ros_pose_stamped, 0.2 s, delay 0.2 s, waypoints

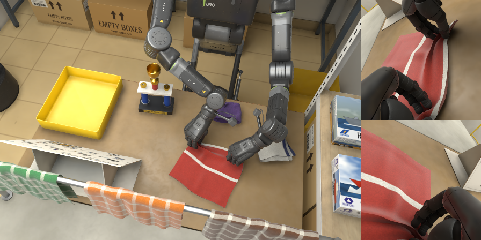R 552 12 18, 2 -1 -100, 84 -54 2, 10, tips 15 29 125, 24 57 125, 6 52 126, -10 40 66, -21 39 60. L 578 175 17, 0 -1 -100, -45 89 -1, 10, tips 15 -31 124, 24 -56 126, 7 -56 125, -10 -41 66, -21 -39 59. Base. Camera 1177 70 1173, -53 -11 -84, -22 98 1
right_pose: {position: {x: 0.5524, y: 0.0116, z: 0.0177}, orientation: {x: 0.879, y: 0.477, z: 0.006, w: 0.008}}
right_gripper: {position: 0.0100}
right_thumb: {thumb_x: 0.0150, thumb_y: 0.0292, thumb_z: 0.1253}
right_index: {index_x: 0.0235, index_y: 0.0566, index_z: 0.1255}
right_middle: {middle_x: 0.0063, middle_y: 0.0519, middle_z: 0.1256}
right_ring: {ring_x: -0.0098, ring_y: 0.0399, ring_z: 0.0660}
right_little: {little_x: -0.0208, little_y: 0.0391, little_z: 0.0596}
left_pose: {position: {x: 0.5780, y: 0.1753, z: 0.0168}, orientation: {x: -0.233, y: 0.972, z: -0.003, w: 0.002}}
left_gripper: {position: 0.0104}
left_thumb: {thumb_x: 0.0148, thumb_y: -0.0305, thumb_z: 0.1245}
left_index: {index_x: 0.0243, index_y: -0.0563, index_z: 0.1259}
left_middle: {middle_x: 0.0065, middle_y: -0.0555, middle_z: 0.1251}
left_ring: {ring_x: -0.0097, ring_y: -0.0406, ring_z: 0.0657}
left_little: {little_x: -0.0213, little_y: -0.0392, little_z: 0.0595}
base: {forward: 0.0000, left: 0.0000, turn_left: 0.000}

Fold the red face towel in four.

right_pose: {position: {x: 0.5534, y: 0.0090, z: 0.0134}, orientation: {x: 0.876, y: 0.482, z: 0.004, w: 0.008}}
right_gripper: {position: 0.0000}
right_thumb: {thumb_x: 0.0150, thumb_y: 0.0328, thumb_z: 0.1243}
right_index: {index_x: 0.0236, index_y: 0.0483, index_z: 0.1251}
right_middle: {middle_x: 0.0062, middle_y: 0.0465, middle_z: 0.1256}
right_ring: {ring_x: -0.0099, ring_y: 0.0399, ring_z: 0.0661}
right_little: {little_x: -0.0205, little_y: 0.0391, little_z: 0.0596}
left_pose: {position: {x: 0.5775, y: 0.1750, z: 0.0127}, orientation: {x: -0.233, y: 0.973, z: -0.001, w: 0.000}}
left_gripper: {position: 0.0006}
left_thumb: {thumb_x: 0.0145, thumb_y: -0.0390, thumb_z: 0.1248}
left_index: {index_x: 0.0241, index_y: -0.0471, index_z: 0.1251}
left_middle: {middle_x: 0.0066, middle_y: -0.0478, middle_z: 0.1253}
left_ring: {ring_x: -0.0098, ring_y: -0.0406, ring_z: 0.0653}
left_little: {little_x: -0.0208, little_y: -0.0391, little_z: 0.0588}
base: {forward: -0.0001, left: -0.0002, turn_left: 0.000}
